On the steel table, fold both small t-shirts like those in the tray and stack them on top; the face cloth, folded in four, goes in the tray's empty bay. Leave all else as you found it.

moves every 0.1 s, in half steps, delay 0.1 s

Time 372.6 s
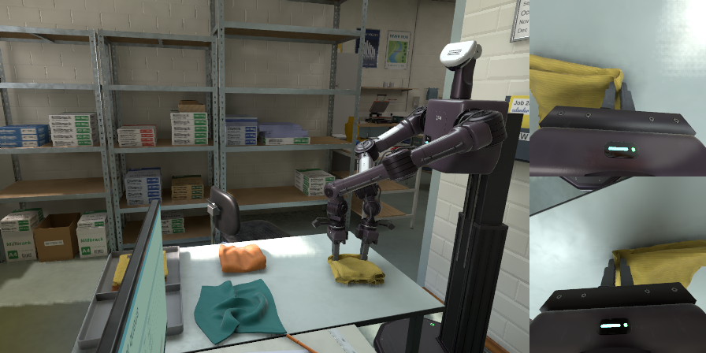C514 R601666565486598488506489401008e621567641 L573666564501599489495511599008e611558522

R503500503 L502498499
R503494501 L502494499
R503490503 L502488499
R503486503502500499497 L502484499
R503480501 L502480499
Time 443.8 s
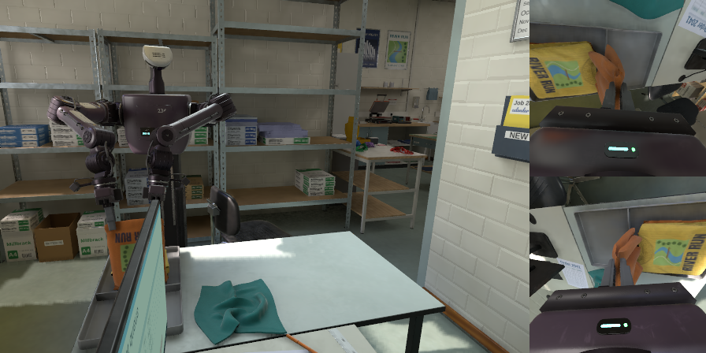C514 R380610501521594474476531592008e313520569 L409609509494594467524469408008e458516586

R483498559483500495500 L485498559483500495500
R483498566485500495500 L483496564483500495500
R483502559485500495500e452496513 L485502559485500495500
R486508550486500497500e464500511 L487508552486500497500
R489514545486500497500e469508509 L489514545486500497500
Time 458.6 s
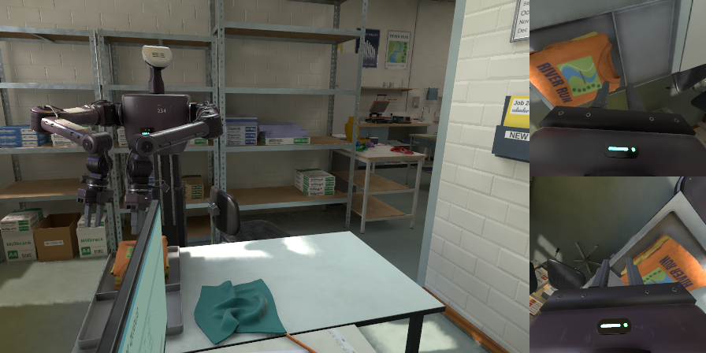C514 R349618528488597478547525585030e294530573 L394618513498597475495475403031e446534582

R501498504500500500500
hold
hold
B501500501
B504501508
R501500502 B509504521
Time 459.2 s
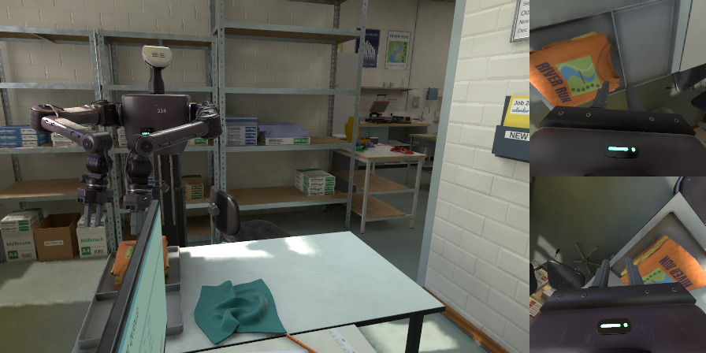C514 R350618528488597479547524585030e295529571 L394618513498597475495475403031e446534582

B514506535
B519508547
L507502502500500500500 B524511557
B527513565
B529513570
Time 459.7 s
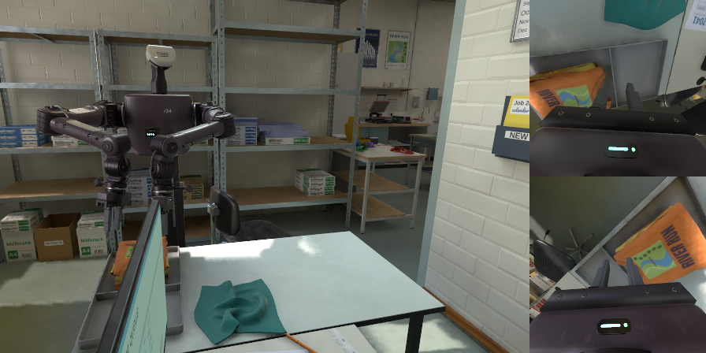C514 R374618518492597477534524591030e314529554 L421618509502597476509475404031e462534585

L499496504 B529513571
B529513571
B528513568
B525512561
B521510553
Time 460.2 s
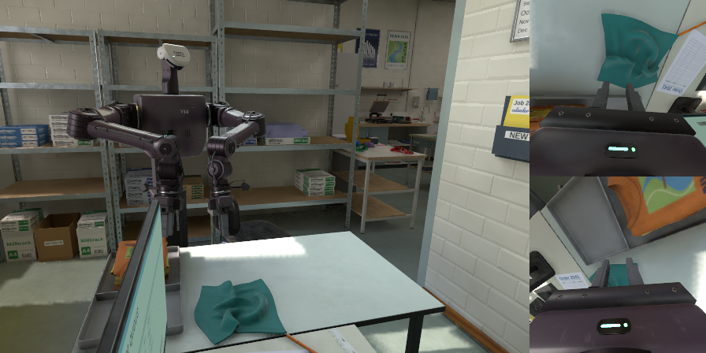C514 R429618509498597476506524597030e364529524 L476618514509597477537476410031e495533600

B517507542
B512505529
B506502515
hold
hold
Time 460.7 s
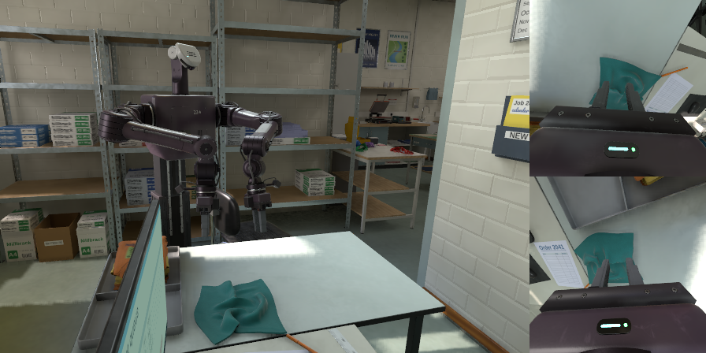C514 R452618511501597476494524597030e381529519 L497618522512597478547475415031e504533607

hold
hold
hold
hold
L499498504
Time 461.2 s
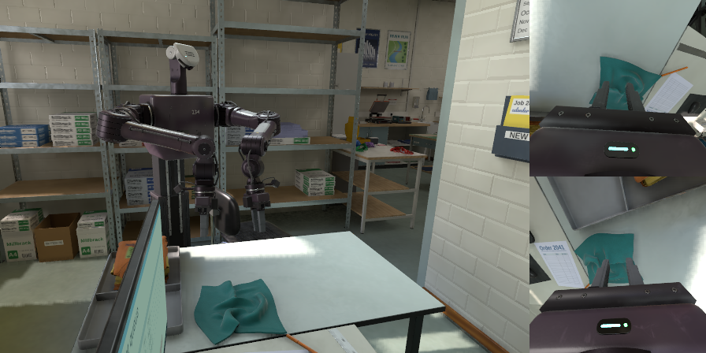C514 R451618510501597476495524597030e380529519 L496618521512597479547476415031e503534607

hold
hold
hold
R499504503 L499504503
R501516502e505520502 L499516503e495518493
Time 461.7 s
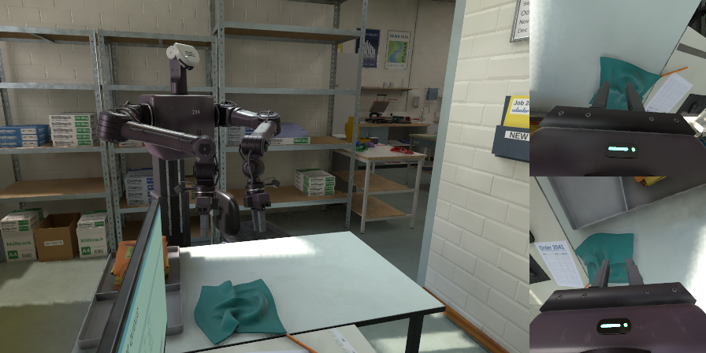C514 R451618510501597476495524597030e380529519 L496618521512597478547475415031e504534607

R499532503e505536502 L499532504e496536495
R499544503e504548501 L499544504e497550497
R501548502e504550501 L501548502e494552496
R501548502e507548502 L501550502e494550494
R499544503e505546502 L499544503e494544496
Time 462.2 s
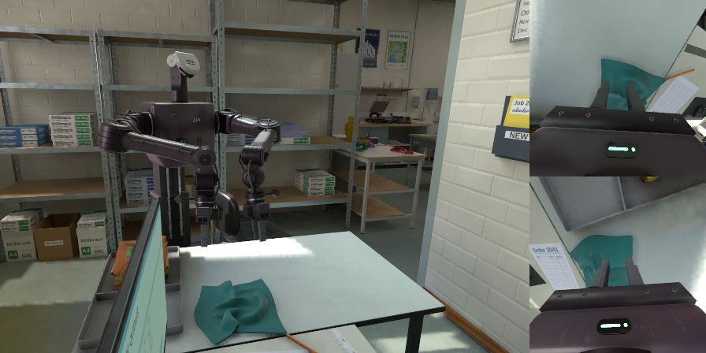C514 R451629510501597476495524597030e381541519 L496629521512597479547476415031e503546607

R499532503e504538501 L498532505e497536497
R499514503e504526499 L499514504e496526495
Re502510499
hold
hold
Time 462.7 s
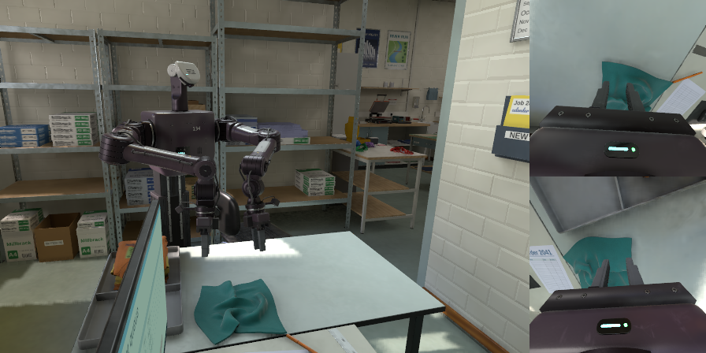C514 R451635510501597476495524597030e380546519 L496635521512597478547475415031e504551607

L499500503
R499500503500500500506 L499500503500500500505
R499508503 L499508503
R499522503503500501500e513496502 L497522503503500501500
R497538503504500501500e511500502 L497538503505500502500
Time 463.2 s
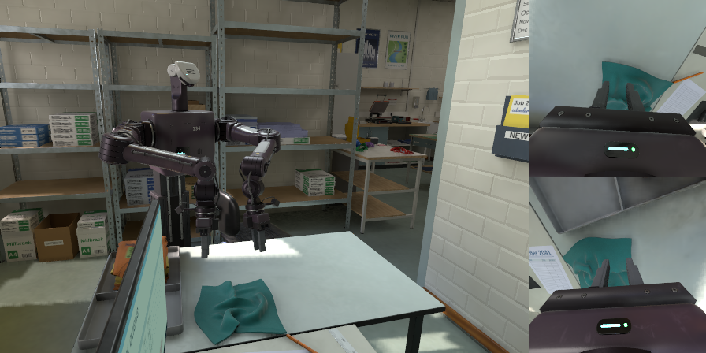C514 R451637510501597476495524597030e380547519 L496637521512597479547476415031e504552607

R497550503506500500500e510516503 L497552503506500504500
R494558502509502501500 L497560503506502504500
R494560502507502502500 L497558503506502504500
R497550503506500500500 L495548504505500502500
R499536504 L497536503504500501500
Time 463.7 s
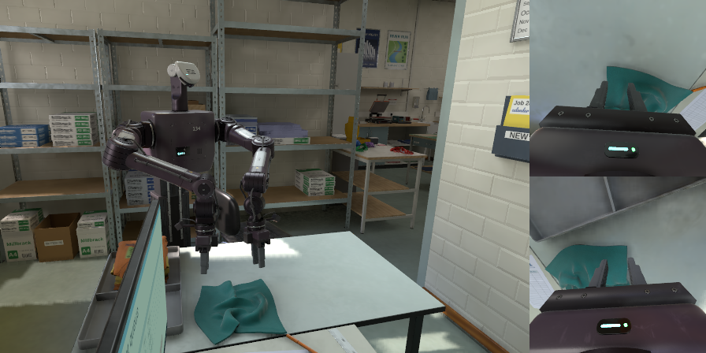C514 R450653510500599484495516599036e383553520 L495653521508599485547483413036e496560602

R497520503502500499500 L499520503
hold
hold
L499498504
hold
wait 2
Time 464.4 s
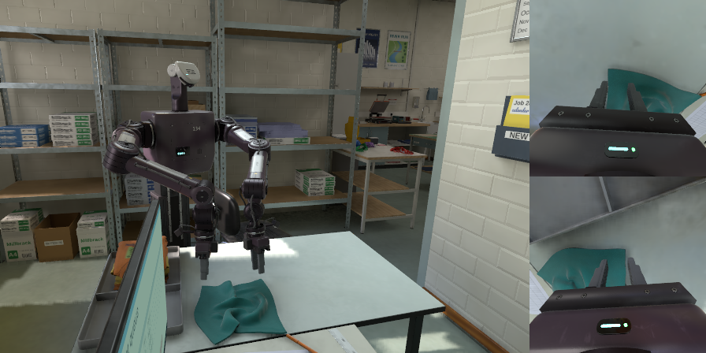C514 R450656511500599484495516599036e383554520 L495656521508599486547484413036e494562601

L498498507
hold
hold
R501504502502500499500 L501502504501500502500
R503512501504500501500 L501510504503500503500
R504520499506500500500 L499522504506500504500
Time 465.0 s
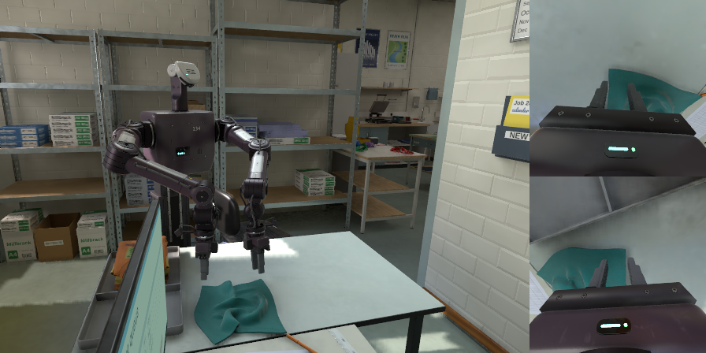C514 R450657511501599486495514599036e383555520 L496657522507599487547485413036e492562600

R503526497508500499500 L500534511510500505500
R502528499509500501500 L501546521513498506500e409528461
R502524499511500500500 L499528509508498505500e393528462
R503520501509500501500 L498498488501502502500e423516477
R499518503506500500500 L495496493501502502500e476504494
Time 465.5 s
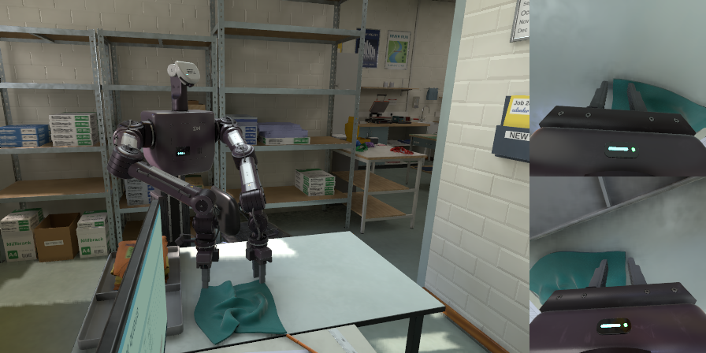C514 R451664509500600495495505600036e386559522 L496665522502600495548495413036e472568592

R499516504 L502512512e503504501
R501514504 L504516518e503508503
R501508504 L502508510500500500500e501504502
R499504503 L499504509e500502500
Le500504500
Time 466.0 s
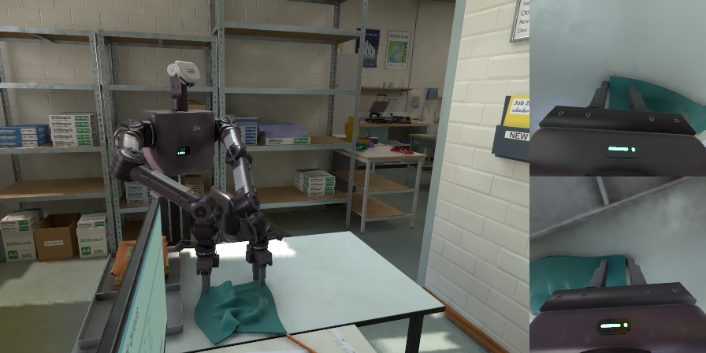C514 R451667510500600496495504600036e387561522 L496667521501600497548496412035e473568593

R499504503501500502500
hold
hold
R499504503500500500497 L499502509500500500497
L497504510
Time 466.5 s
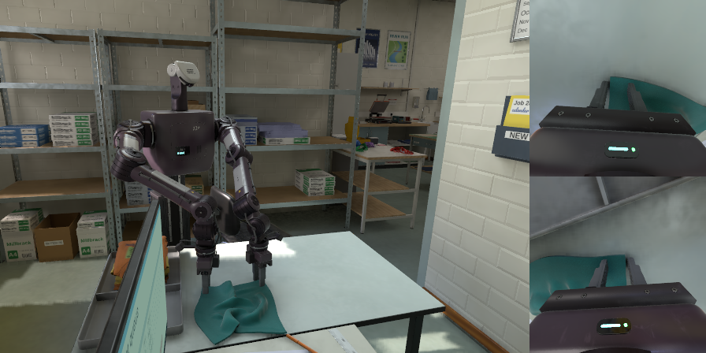C514 R451668510500600496495504600036e388561522 L496668521502600496548496412036e473568593

hold
hold
R499504503502500499497
L498504511503500501497
R498504505503500501497
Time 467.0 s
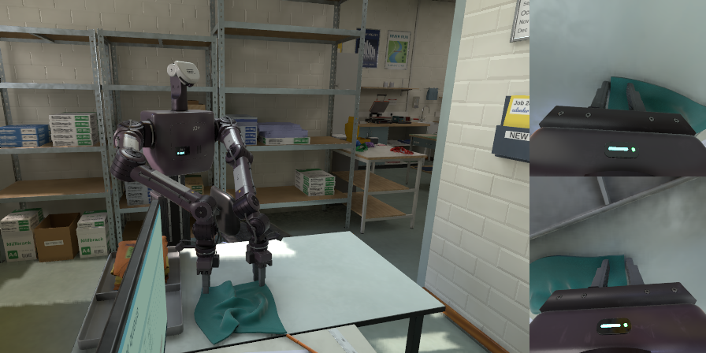C514 R451668509500600496495504600030e387561522 L496668521502600496548496412030e473568593

L496504512503498501497
R498504505501500502497
L496504512501500502497
R498504505502500499497
L497504514501500502497
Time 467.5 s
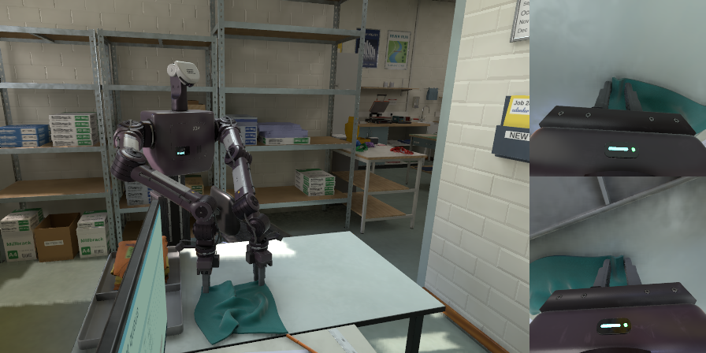C514 R451668509500600496495504600022e387561522 L496668521502600496548496413025e473568593

R497504503500500500497
R497504503501500502500 L498504511502500499497
R498504505503500501497
L496504512503500501497
R497506503500500500497 L496504512501500502500
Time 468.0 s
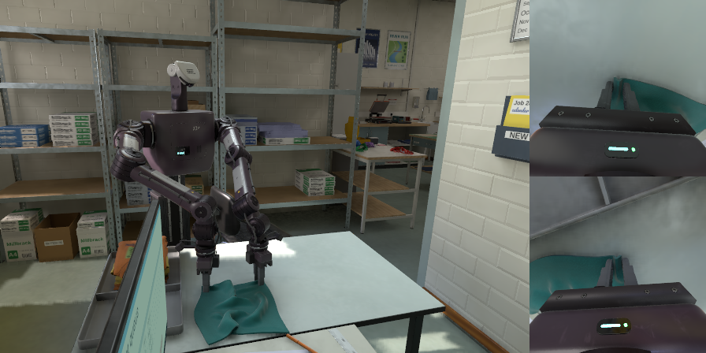C514 R451667509500600496495504600017e387561522 L496667521502600496548496412017e472568593

L496504512501500502497
R498504505501500502497
L496504512503500501497
R498506505503500501497
L496504512500500500497
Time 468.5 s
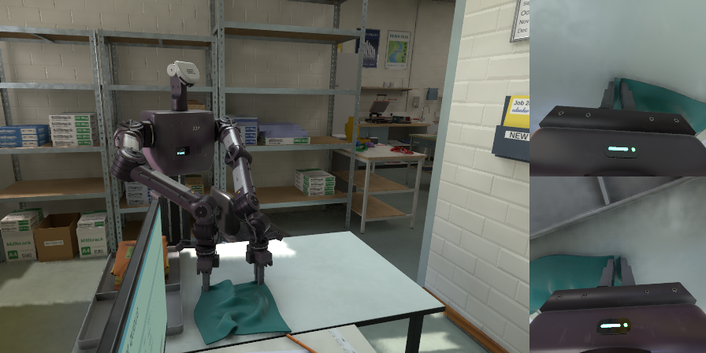C514 R451667509500600496495504600011e387561522 L496667521502600497548496412011e472568593

R498506505500500500497
L498504511501500502497
hold
hold
hold
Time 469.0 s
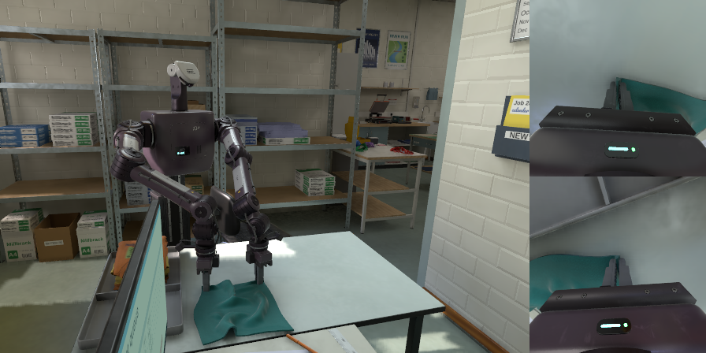C514 R451667509500600496495504600004e387561522 L496667521502600496548496412005e472568593

R497506503503500501507
L498504511502500499507
hold
R498506505500500500507
hold
L498504511501500502507
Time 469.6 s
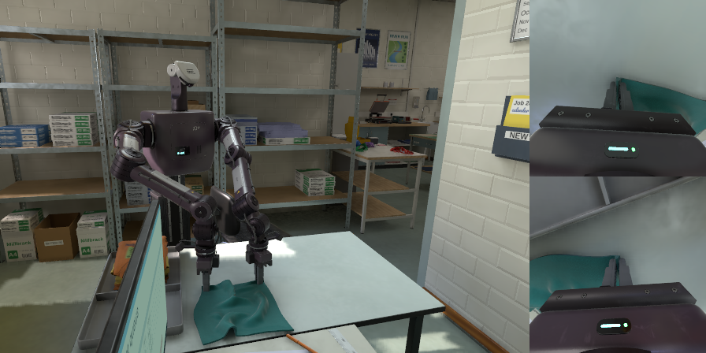C514 R451667509500600496495504600005e387561522 L496667521502600497548496412006e472568593

hold
hold
hold
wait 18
R497504503501500502505 L498504511500500500505
R498502505 L498502513
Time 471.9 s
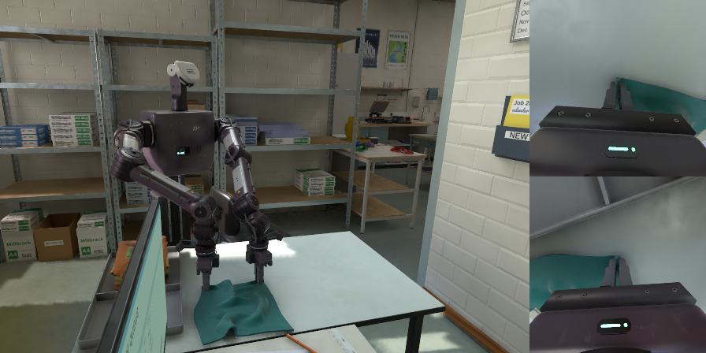C514 R451667509500600496495504600005e387561522 L496667521502600497548496412006e472568593

R496496506500498500500 L500498517
R494490506 L500492519500502500500
R493484509498496501500 L500486523
R493476511496494499500 L500476523497502499505
R492470513496494499500 L501466525497504499500
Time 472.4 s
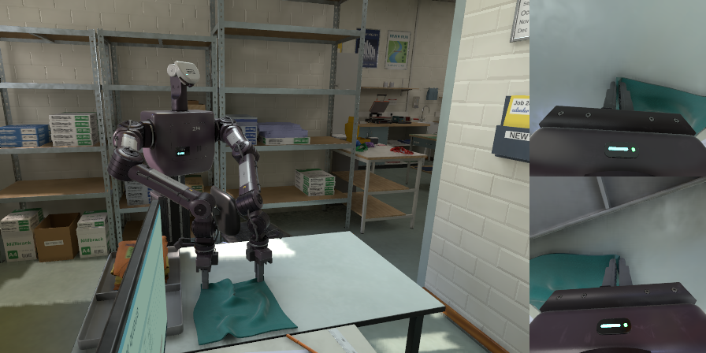C514 R450665511500600495492505600005e386560522 L496666524502600496547496412005e480563594

R491464516497494499500 L501462527497504499500
R489458521498490501500 L500458530497506499500
R485454524498488501500 L502452535497508499500
R484448527497488499500e487466492 L505448538497510499500
R482444532497488499500e480466492 L507446542498512501500
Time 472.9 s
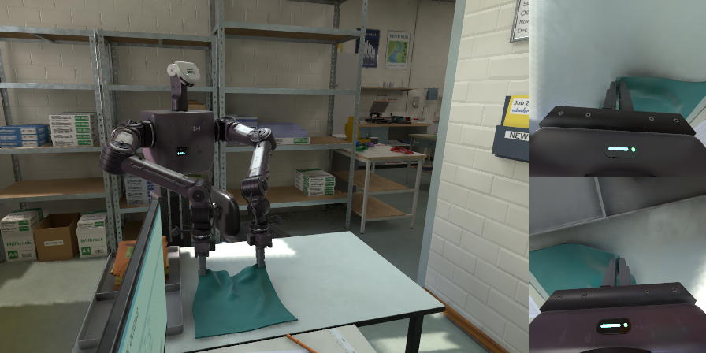C514 R447653516502600492482508598005e378552519 L497653532504600492541492409005e501548604

R481442537498488501500 L506442545498512501500
R484442538498486501500 L504442547497510499500
R486442537498486501500 L503442548497510499500
R486442537498488501500e496452501 L501442549500510500500
R489442540498490501500e503440503 L499440549500504500500
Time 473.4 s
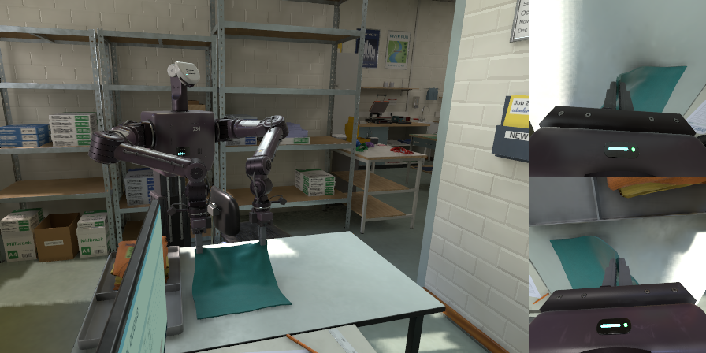C514 R442637526503599490471510595005e373542518 L499637544503599490531489406005e513536618

R492440541500492500500e505440507 L496440555500498500500
R492440543500494500500e509434512 L495440557500496500500
R492438543501496502500e510430516 L496440559503494501500
R494438543501494502500e511438517 L495438557503494501500
R494442543500494500500e505440519 L493442558500494500500
